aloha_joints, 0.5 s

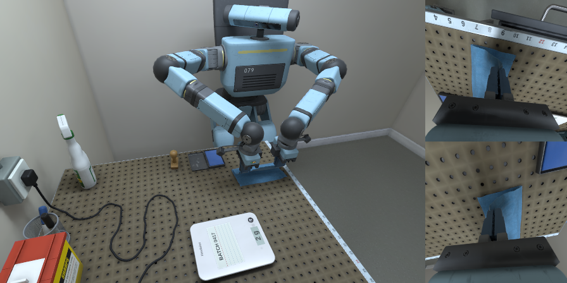R joints 103 36 -119 83 -72 74 131, 673 -277 64, -10 0 -100, -100 0 10, 2. L joints 97 -13 -117 48 -60 78 144, 672 -132 64, -11 0 -99, 99 0 -11, 2. Torso joints 280. Camera 1247 -561 651, -78 21 -59, 25 97 2
[1.691, -0.219, -2.036, 0.832, -1.048, 1.361, 2.509, 0.02, 1.801, 0.622, -2.084, 1.444, -1.255, 1.300, 2.280, 0.02, 0.280]

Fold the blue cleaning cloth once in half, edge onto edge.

[1.580, -0.288, -2.053, 0.627, -1.053, 1.392, 2.398, 0.00, 1.713, 0.564, -2.083, 1.320, -1.245, 1.292, 2.221, 0.00, 0.280]
